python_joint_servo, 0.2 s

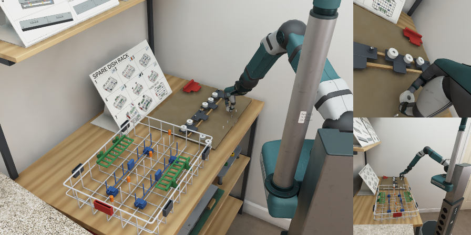R joints -23 56 92 -5 0, 641 262 55, 0 0 -100, 92 39 0, 10, tips 15 29 124, 15 65 125, 6 44 64. Torso joints 751. Base. Camera -762 406 998, 81 6 -58, 7 -100 0
arm.servo_j([-0.400, 0.982, 1.597, -0.085, 0.002])
arm.gripper.move(0.010)
arm.move_thumb(0.015, 0.029, 0.124)
arm.move_index(0.015, 0.065, 0.125)
arm.move_middle(0.006, 0.044, 0.064)
torso.move(0.751)
base.move(0.000, 0.000, 0.000)

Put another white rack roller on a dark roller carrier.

arm.servo_j([-0.473, 1.000, 1.506, -0.012, -0.002])
arm.gripper.move(0.000)
arm.move_thumb(0.016, 0.041, 0.120)
arm.move_index(0.017, 0.051, 0.121)
arm.move_middle(0.006, 0.045, 0.063)
